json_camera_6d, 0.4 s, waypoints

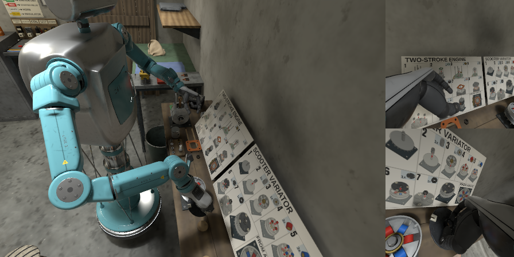R 24 289 751, -7 63 77, 81 49 -32, 9, tips 18 30 106, 18 64 108, 6 44 63. L 4 -88 1016, 10 99 -10, -98 9 -18, 15, tips 15 -26 124, 15 -69 125, 6 -44 74. Base. Camera 836, 6 -75 -66
{"right": {"position": [0.024, 0.289, 0.751], "rotation": [0.582, -0.600, 0.548, 0.809, 0.490, -0.324], "gripper": 0.009, "thumb": [0.018, 0.030, 0.106], "index": [0.018, 0.064, 0.108], "middle": [0.006, 0.044, 0.063]}, "left": {"position": [0.004, -0.088, 1.016], "rotation": [0.167, -0.113, -0.980, -0.981, 0.085, -0.177], "gripper": 0.015, "thumb": [0.015, -0.026, 0.124], "index": [0.015, -0.069, 0.125], "middle": [0.006, -0.044, 0.074]}, "base": [0.000, 0.000, 0.000]}

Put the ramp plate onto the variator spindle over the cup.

{"right": {"position": [0.011, 0.236, 0.794], "rotation": [0.627, -0.530, 0.571, 0.776, 0.493, -0.394], "gripper": 0.000, "thumb": [0.018, 0.032, 0.105], "index": [0.019, 0.060, 0.106], "middle": [0.006, 0.044, 0.064]}, "left": {"position": [0.004, -0.088, 1.017], "rotation": [0.167, -0.113, -0.980, -0.981, 0.085, -0.177], "gripper": 0.015, "thumb": [0.015, -0.026, 0.124], "index": [0.015, -0.068, 0.125], "middle": [0.006, -0.043, 0.073]}, "base": [0.000, 0.000, 0.000]}
